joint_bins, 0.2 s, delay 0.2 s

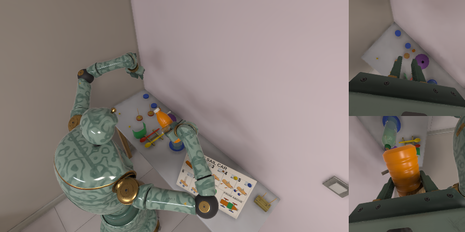R joints 117 60 -81 121 143 -75 -7, 405 -119 411, 15 67 -72, -98 2 -19, 64. L joints 127 54 -95 94 127 -122 -71, 546 360 405, 36 21 -91, 50 -86 0, 26. Torso joints 322. Base. Camera 10 -571 1230, 44 48 -76, 73 -68 0

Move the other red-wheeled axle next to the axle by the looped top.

128 129 128 128 128 128 127 143 128 127 128 128 128 128 128 59 128 128 147 128
